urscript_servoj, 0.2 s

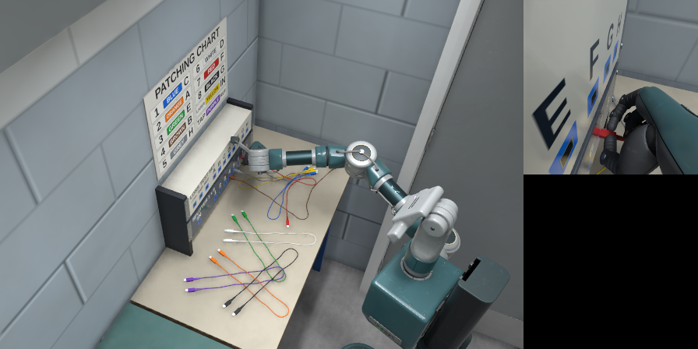R joints 101 14 -108 60 -125 81 -47, 781 -114 108, 51 7 -86, 29 -95 9, 0, tips 17 37 106, 21 57 109, 6 45 63, -11 43 56, -22 42 51. Torso joints 539. Base. Camera -102 791 1345, 46 -52 -72, -72 -69 4
servoj([1.7614, 0.2527, -1.8829, 1.0452, -2.1779, 1.4122, -0.8169])
rq_move(255)
set_thumb([0.017, 0.037, 0.106])
set_index([0.021, 0.057, 0.109])
set_middle([0.006, 0.045, 0.063])
set_ring([-0.011, 0.043, 0.056])
set_little([-0.022, 0.042, 0.051])
set_torso([0.539])
set_base([0.000, 0.000, 0.0000])

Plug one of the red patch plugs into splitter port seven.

servoj([1.7626, 0.2392, -1.9023, 1.0450, -2.2001, 1.4252, -0.8118])
rq_move(248)
set_thumb([0.017, 0.034, 0.106])
set_index([0.018, 0.060, 0.109])
set_middle([0.007, 0.044, 0.063])
set_ring([-0.011, 0.043, 0.055])
set_little([-0.022, 0.041, 0.051])
set_base([0.000, 0.000, 0.0003])
